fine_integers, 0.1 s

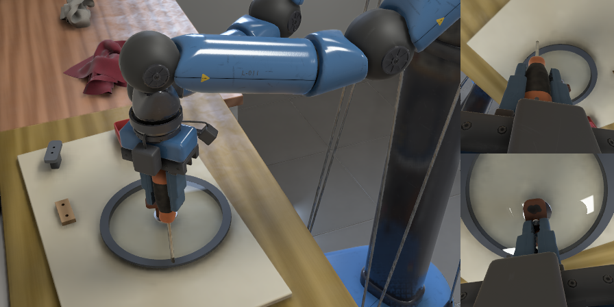R 518 -172 83, -1 0 -100, -55 -84 0, 8. L 606 -40 218, 0 0 -100, 40 -92 0, 29. Base. Camera 972 492 801, -54 -57 -62, -72 69 -1
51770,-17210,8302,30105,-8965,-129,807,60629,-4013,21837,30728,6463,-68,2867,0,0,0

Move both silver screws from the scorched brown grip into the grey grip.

51720,-17147,8527,30114,-8963,-101,516,60635,-4015,21877,30728,6463,-69,1944,0,3,0
